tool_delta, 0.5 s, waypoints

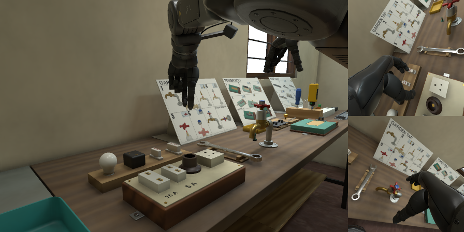R 357 -23 759, 0 100 0, -51 0 86, 96, tips 15 -12 123, 21 106 124, 4 106 125, -13 107 122, -28 104 102. L 41 70 612, 0 100 -2, 3 -2 -100, 56, tips 15 -11 124, 24 -80 126, 6 -83 125, -10 -40 66, -21 -39 60. Camera 276, 0 17 99, 100 1 0

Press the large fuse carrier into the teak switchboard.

R500500500500500500500 L468410564502499577478t500490500i500510500m500513500r500500500l500500501
